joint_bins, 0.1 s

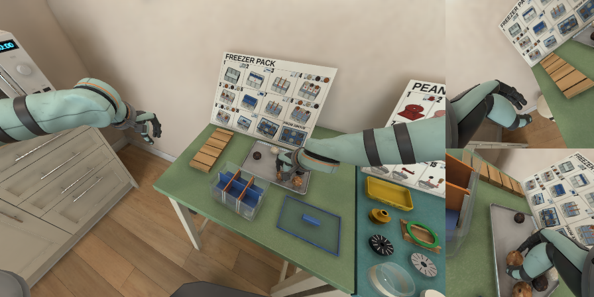R joints 108 51 -116 110 -136 44 -111, 508 -100 24, -8 -3 -100, 92 39 -9, 16, tips 13 19 104, 13 59 105, 5 37 61. L joints 65 92 -51 125 88 -76 79, 482 303 152, 1 0 -100, -100 1 -1, 18, tips 12 -24 105, 20 -54 105, 6 -55 105. Torso joints 234. Base. Camera 149 17 499, 67 15 -72, 19 -98 -3

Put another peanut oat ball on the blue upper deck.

129 128 128 128 129 128 127 3 128 128 128 128 128 128 128 128 127 128 128 128 128 128 128 128 56 128 128 128 128 128 128 128 128 128 128 128 128 128
